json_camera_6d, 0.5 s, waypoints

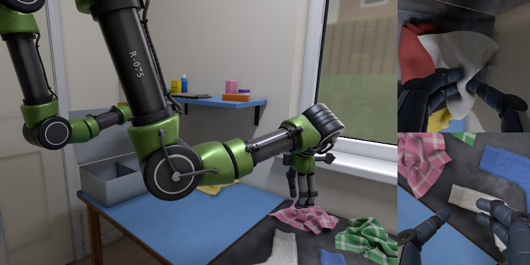R 272 179 679, 4 96 29, 7 28 -96, 35, tips 0 -26 146, 12 26 147, -12 25 147. L -156 26 1192, 35 73 59, 60 -66 46, 3, tips 0 10 142, 12 -10 144, -12 -11 145. Base. Camera 467, 1 -98 -22
{"right": {"position": [0.272, 0.179, 0.679], "rotation": [0.996, -0.062, 0.060, 0.075, 0.283, -0.956], "gripper": 0.035, "thumb": [0.000, -0.026, 0.146], "index": [0.012, 0.026, 0.147], "middle": [-0.012, 0.025, 0.147]}, "left": {"position": [-0.156, 0.026, 1.192], "rotation": [-0.720, -0.195, 0.666, 0.600, -0.658, 0.455], "gripper": 0.003, "thumb": [0.000, 0.010, 0.142], "index": [0.012, -0.010, 0.144], "middle": [-0.012, -0.011, 0.145]}, "base": [0.000, 0.000, 0.000]}

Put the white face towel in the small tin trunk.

{"right": {"position": [0.272, 0.179, 0.679], "rotation": [0.996, -0.062, 0.060, 0.075, 0.283, -0.956], "gripper": 0.035, "thumb": [0.000, -0.027, 0.146], "index": [0.012, 0.026, 0.147], "middle": [-0.012, 0.025, 0.147]}, "left": {"position": [-0.135, 0.053, 1.223], "rotation": [-0.730, -0.183, 0.658, 0.583, -0.669, 0.461], "gripper": 0.000, "thumb": [0.000, -0.011, 0.130], "index": [0.012, 0.007, 0.136], "middle": [-0.012, 0.008, 0.136]}, "base": [0.000, 0.000, 0.000]}
